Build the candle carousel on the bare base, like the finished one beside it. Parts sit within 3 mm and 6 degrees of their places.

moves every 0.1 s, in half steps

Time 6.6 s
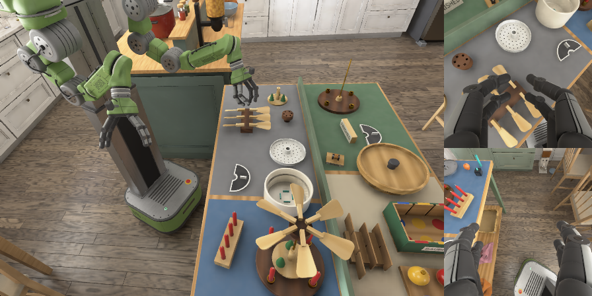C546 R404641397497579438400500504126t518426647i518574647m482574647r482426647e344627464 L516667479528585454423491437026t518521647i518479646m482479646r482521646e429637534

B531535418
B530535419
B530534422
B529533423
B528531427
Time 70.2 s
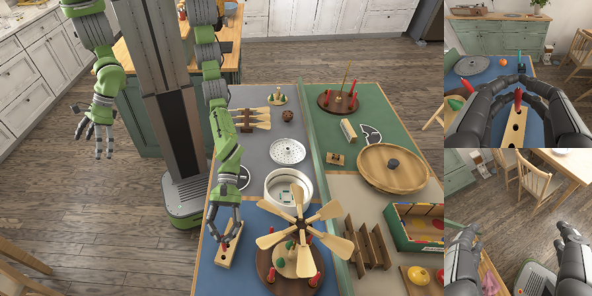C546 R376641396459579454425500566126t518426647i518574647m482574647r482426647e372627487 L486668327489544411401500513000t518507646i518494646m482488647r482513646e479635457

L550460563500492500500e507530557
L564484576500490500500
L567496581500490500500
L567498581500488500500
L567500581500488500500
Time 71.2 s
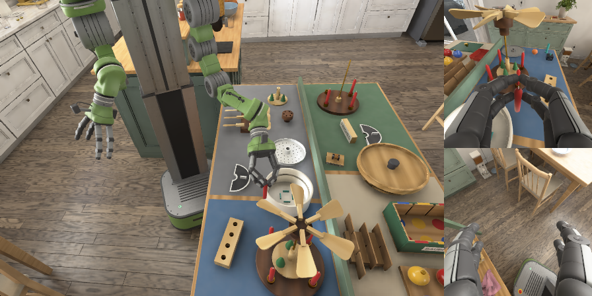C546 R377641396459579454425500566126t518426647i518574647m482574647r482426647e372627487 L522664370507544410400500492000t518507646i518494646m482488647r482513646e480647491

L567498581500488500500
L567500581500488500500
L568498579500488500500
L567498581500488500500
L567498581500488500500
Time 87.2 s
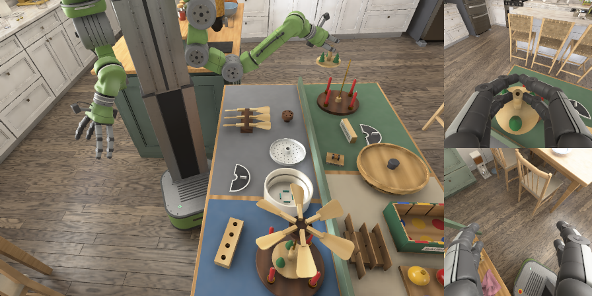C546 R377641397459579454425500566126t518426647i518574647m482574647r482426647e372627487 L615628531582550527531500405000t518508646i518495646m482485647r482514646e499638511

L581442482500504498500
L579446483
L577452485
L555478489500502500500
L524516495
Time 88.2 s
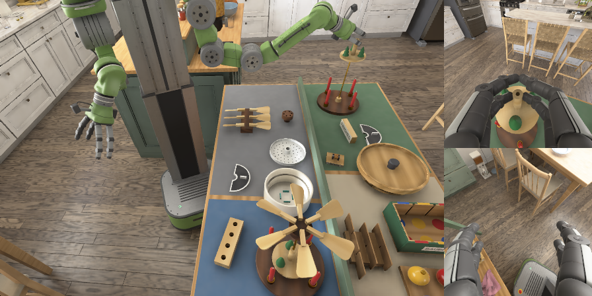C546 R377641397459579454425500566126t518426647i518574647m482574647r482426647e372627487 L637622526583550526529501404000t518508646i518495646m482485647r482514646e518628510

hold
hold
hold
hold
hold
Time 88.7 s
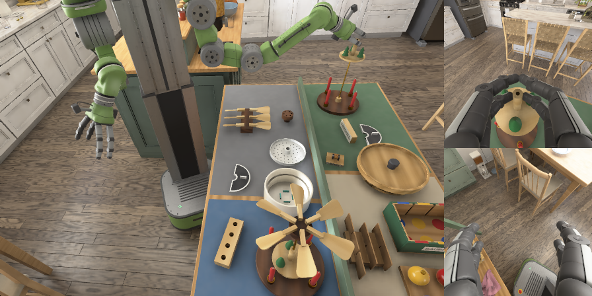C546 R377641397459579454425500566126t518426647i518574647m482574647r482426647e372627487 L637622526583550526529501404000t518508646i518495646m482485647r482514646e518629510

hold
L494496499
L494494499
hold
hold
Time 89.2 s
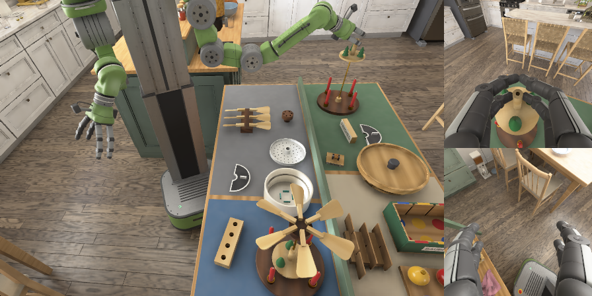C546 R377641397459579454425500566126t518426647i518574647m482574647r482426647e372627487 L637622526583550526529501404000t518508646i518495646m482485647r482514646e518629510

hold
L498508502
L496516501
L496520501500498500500
L498520502
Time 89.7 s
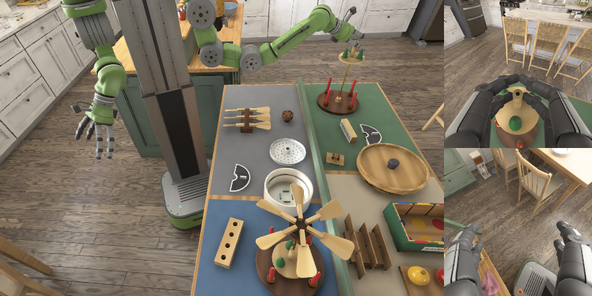C546 R377641397459579454425500566126t518426647i518574647m482574647r482426647e372627487 L637625526582550526530501405000t518508646i518495646m482485647r482514646e517630509

L498524502
L496528501
L496544501
L498564502
L498578502
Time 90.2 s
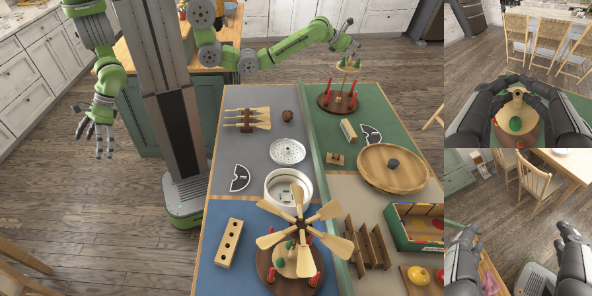C546 R377641397459579454425500566126t518426647i518574647m482574647r482426647e372627487 L637637526582550526530501405000t518508646i518495646m482485647r482514646e514634509

L498584502
L496584499
L496584499
L498584502
L498584502
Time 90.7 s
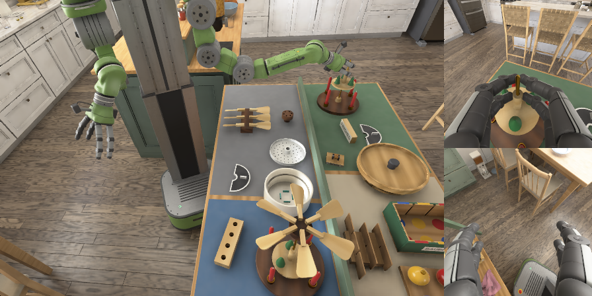C546 R377641397459579454425500566126t518426647i518574647m482574647r482426647e372627487 L637661526582550526530501405000t518508646i518495646m482485647r482514646e509641509

L496578501
L496568499
L498548500
L498530502
L498516502
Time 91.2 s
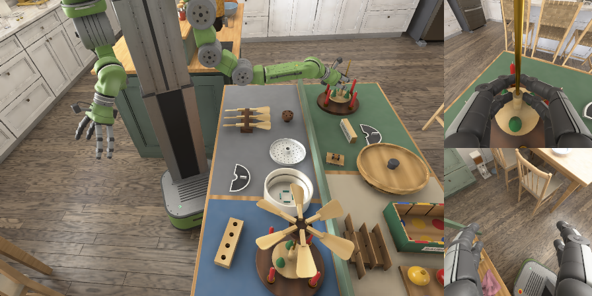C546 R377641397459579454425500566126t518426647i518574647m482574647r482426647e372627487 L637677526582550526530501405000t518508646i518495646m482485647r482514646e508645509

L496510501
L496504501
L498502500
hold
hold
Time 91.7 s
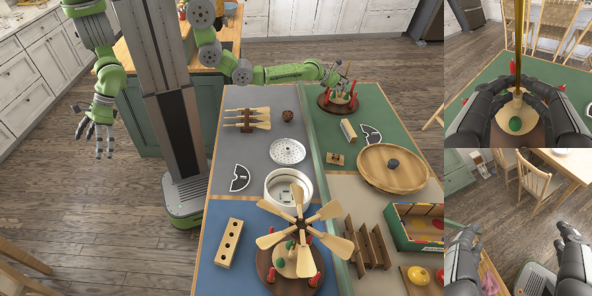C546 R377641397459579454425500566126t518426647i518574647m482574647r482426647e372627487 L637679526582550526530501405000t518508646i518495646m482485647r482514646e508645509

hold
hold
hold
L498502502
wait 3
Lt500499500i500501499m500505499r500496499
Lt500506500i500493500m500499499r500502499
Lt500514501i500484501m500492500r500508500
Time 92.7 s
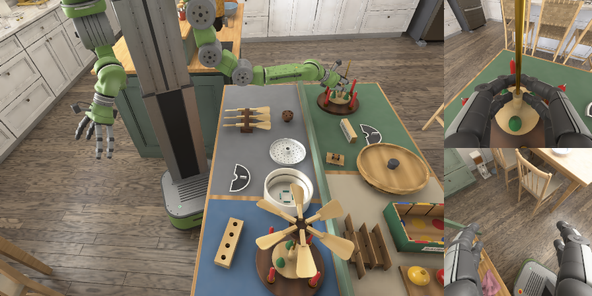C546 R377641397459579454425500566126t518426647i518574647m482574647r482426647e372627487 L637680526582550526530501405000t518509646i518493646m482485647r482515646e508645509

Lt500516500i500482501m500490500r500510500
Lt500511500m500491500
Li500493500
Lm500498500
hold
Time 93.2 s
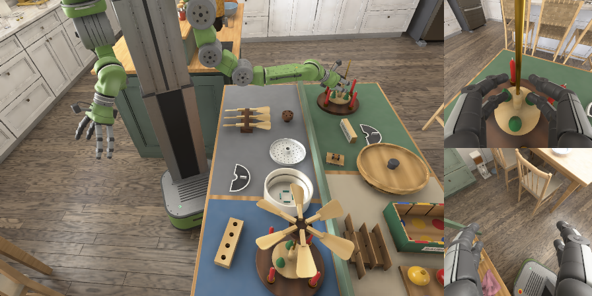C546 R377641397459579454425500566126t518426647i518574647m482574647r482426647e372627487 L637680526582550526530501405033t518525646i518476647m482475646r482525647e508645509

L488490498
L471480492
L459474490
L455474489
L465478491
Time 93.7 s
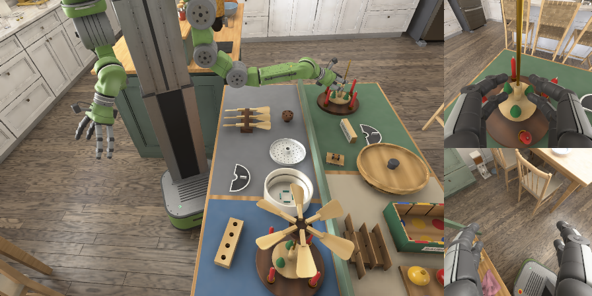C546 R377641397459579454425500566126t518426647i518574647m482574647r482426647e372627487 L629675524582550526530501405034t518525646i518475647m482475647r482525647e500647509

L479486494
L490492498
L496496499
hold
L498498502
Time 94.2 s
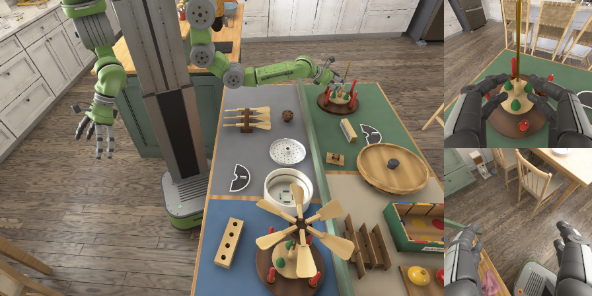C546 R377641397459579454425500566126t518426647i518574647m482574647r482426647e372627487 L627674523582550526530501405034t518525646i518475647m482475647r482525647e498647508

hold
hold
hold
hold
L481500494500508500500t500503500i500497500m500497500r500503500
L462502486502518502500t500509500i500491500m500492500r500509500e460514504
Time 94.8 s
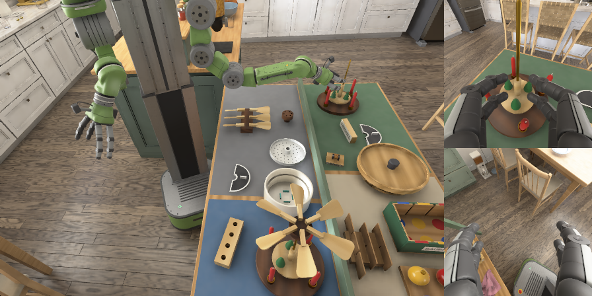C546 R377641397459579454425500566126t518426647i518574647m482574647r482426647e372627487 L625674522583550524528501404035t518526646i518475647m482474647r482525647e496648509

L445504479503528507500t500514500i500486500m500486500r500514500e448514506
L436504475502534509500t500515500i500484500m500484500r500516500e442512506
L429506475500536508500
L430508473500536508500
L430508471502536509500t500502500
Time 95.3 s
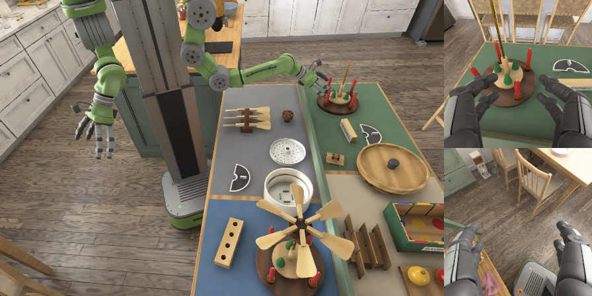C546 R377641397459579454425500567126t518426647i518574647m482574647r482426647e372627487 L608676515583556500498504400070t518543646i518457647m482457647r482543647e480651510

L430508471502538509500
L430508471502538509500
L432508472502538509500
L430508471502538511500
L430508471502538511500
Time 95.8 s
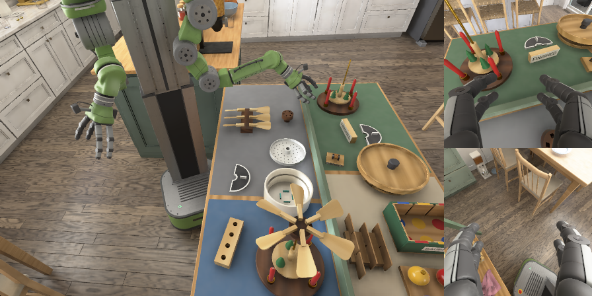C546 R377641397459579454425500566126t518426647i518574647m482574647r482426647e372627487 L589678506573563474463505407071t518544646i518457647m482456647r482544647e468650509

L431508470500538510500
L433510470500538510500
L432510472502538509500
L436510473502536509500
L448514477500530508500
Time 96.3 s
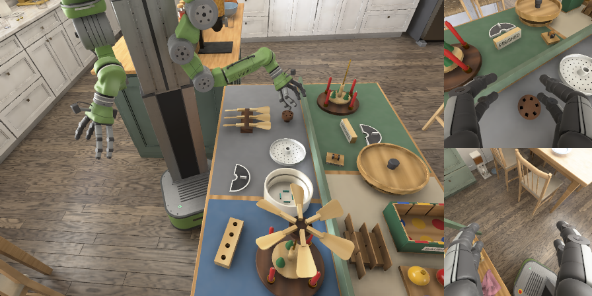C546 R377641397459579454425500566126t518426647i518574647m482574647r482426647e372627487 L570681497555569453434502425071t518544646i518457647m482456647r482544647e462648507

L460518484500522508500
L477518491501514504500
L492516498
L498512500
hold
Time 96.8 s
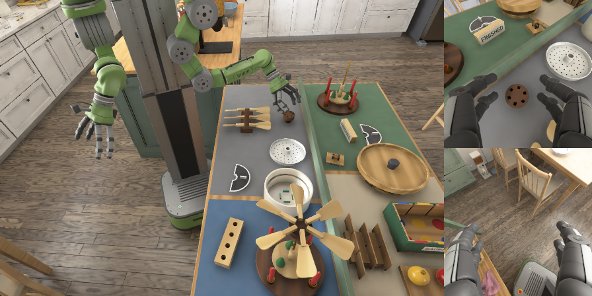C546 R377641397459579454425500566126t518426647i518574647m482574647r482426647e372627487 L565685494548571448426501433071t518544646i518457647m482456647r482544647e461648507

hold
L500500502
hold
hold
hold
